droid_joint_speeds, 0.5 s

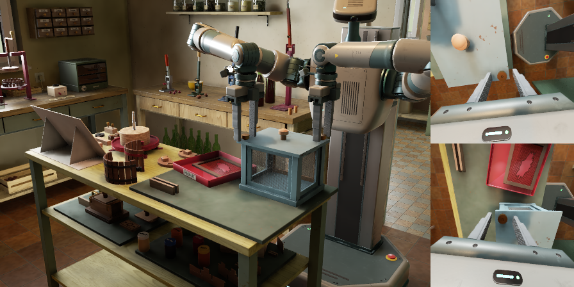R joints 115 29 -105 103 -69 83 -12, 575 -117 205, 0 0 -100, -99 14 0, 60. L joints 111 29 -91 128 110 -86 8, 421 79 204, 0 0 -100, -100 1 0, 60. Torso joints 539. Base. Camera 1662 681 611, -72 -62 -31, -65 76 -1

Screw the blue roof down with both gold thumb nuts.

[0.13, 0.13, 0.16, -0.13, 0.14, 0.30, -0.56, 0.53, 0.24, 0.19, 0.12, -0.09, 0.32, -0.18, 0.16, 0.53, 0.000, 0.000, 0.000, 0.000]
